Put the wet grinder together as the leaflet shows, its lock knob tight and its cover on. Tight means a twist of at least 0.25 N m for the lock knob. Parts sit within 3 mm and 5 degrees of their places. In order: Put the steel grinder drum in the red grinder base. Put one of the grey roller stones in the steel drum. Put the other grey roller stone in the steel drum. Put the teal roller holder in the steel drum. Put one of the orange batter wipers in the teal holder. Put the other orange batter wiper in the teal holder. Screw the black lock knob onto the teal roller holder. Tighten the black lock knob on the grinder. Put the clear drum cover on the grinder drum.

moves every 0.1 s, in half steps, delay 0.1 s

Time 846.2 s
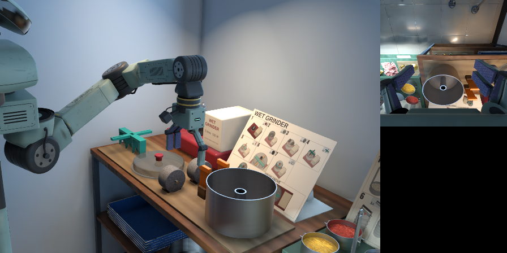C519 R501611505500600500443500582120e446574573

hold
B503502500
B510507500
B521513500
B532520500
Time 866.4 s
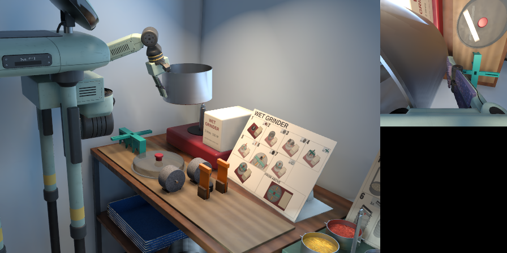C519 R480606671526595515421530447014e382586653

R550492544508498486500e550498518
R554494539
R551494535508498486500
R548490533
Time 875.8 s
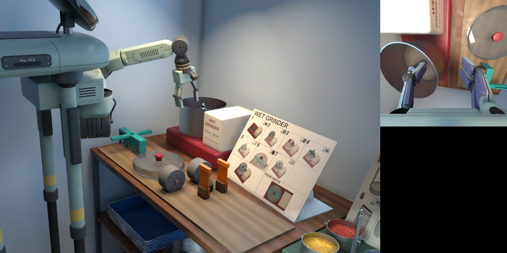C519 R504616662515598511420518443085e409580659

R520508389494500506500
R521508387493500508500
R521514387493500508500
R520524393494500506500
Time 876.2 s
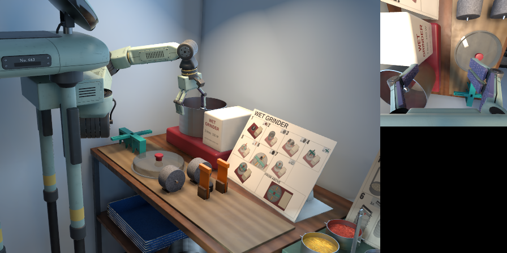C519 R508617642511599508420514442106e416577659

R518544399494500506500
R517560410493500508500e568528508
R516574419493500508500e571552514
R515584425494500506500e568552511
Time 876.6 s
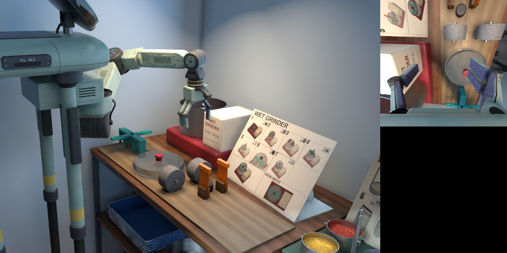C519 R512628619505600504419506441106e432580659

R514586434494500506500
R510582445495500504500
R506572466495500504500
R502550489
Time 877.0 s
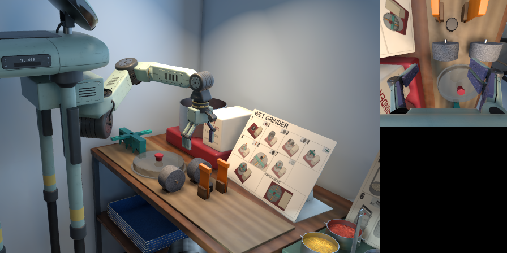C519 R515643607501600501419502441106e441585660

R500528500
hold
hold
R500498500
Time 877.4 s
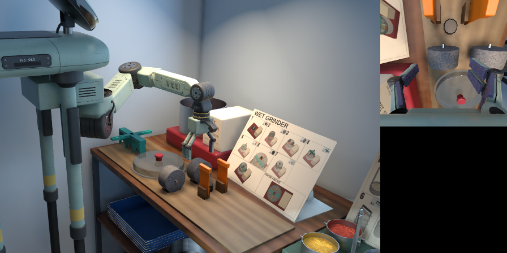C519 R515650605500600500419500441106e443588660

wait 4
R500502500
hold
hold
hold
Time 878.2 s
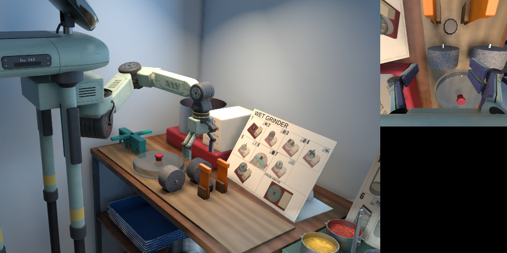C519 R515651605500600500419500441106e443589660

R502522501
R502546501499498502500
R500562500
R500564500
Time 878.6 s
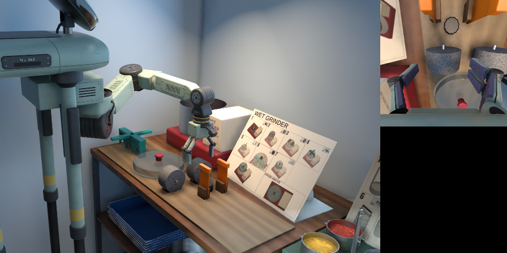C519 R515658605499600500420499440106e444592661

R500558500
R500546500
R498526499
hold
